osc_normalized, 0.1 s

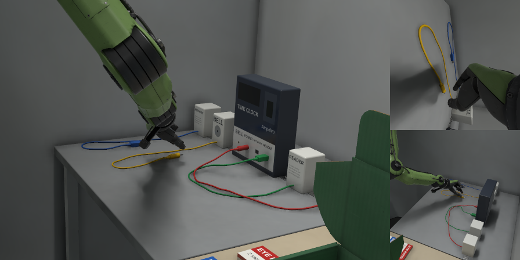R 400 -438 50, 50 -55 -67, 77 64 5, 13, tips 15 27 124, 15 66 126, 6 43 74, -10 40 66. Base. Camera -923 -533 484, 96 3 -29, 5 -100 4

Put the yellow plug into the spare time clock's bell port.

[0.012, 0.030, -0.006, 0.012, -0.012, -0.008, 0.74, 0.000, 0.000, 0.000, 0.000, 0.000, 0.000, 0.000, 0.000, 0.000, 0.000, 0.000, 0.000, 0.000, 0.000, 0.000]
